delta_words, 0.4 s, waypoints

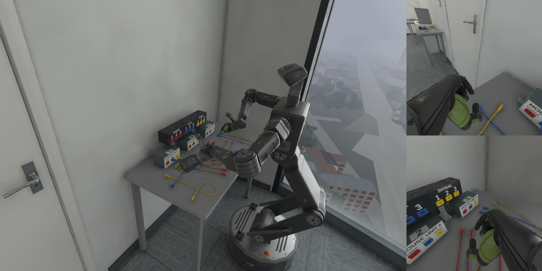R 166 710 1434, -64 77 11, 16 0 99, 12, tips 17 28 107, 18 66 108, 6 44 74, -10 40 66, -22 39 60. L -94 706 966, -42 77 49, 76 0 65, 11, tips 17 -28 106, 18 -66 108, 6 -43 74, -10 -40 66, -22 -39 60. Base. Camera 1609, 2 46 89, 100 -5 0

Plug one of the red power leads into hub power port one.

R left 2 near 3 tipaway 0 close 1t500500500i500500500m500500500r500500500l500500500 L left 3 down 2 near 3 tipaway 0 open 1t500500500i500500500m500500500r500499499l501500499 B497485488
